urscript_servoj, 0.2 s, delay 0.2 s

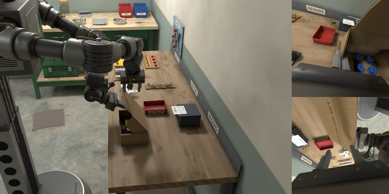R joints 89 30 -100 94 -57 9 66, 555 -123 1089, 1 41 -91, -100 2 0, 60. L joints 65 -12 -123 78 -55 -80 -4, 539 -55 942, 88 -4 -47, -5 -100 -1, 2. Torso joints 919. Base. Camera 428 -1270 1742, 14 84 -52, 99 -16 1
servoj([1.5578, 0.5289, -1.7516, 1.6329, -1.0014, 0.1599, 1.1542]) # right
rq_move(117) # right
servoj([1.1414, -0.2110, -2.1391, 1.3597, -0.9685, -1.3951, -0.0759]) # left
rq_move(250) # left
set_torso([0.919])
set_base([0.000, 0.000, 0.0000])

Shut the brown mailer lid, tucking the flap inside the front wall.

servoj([1.4653, 0.5501, -1.7561, 1.6916, -0.9385, 0.0531, 1.1655]) # right
servoj([1.1441, -0.2121, -2.1468, 1.3587, -0.9598, -1.3916, -0.0734]) # left
rq_move(255) # left
set_base([0.000, 0.000, -0.0002])
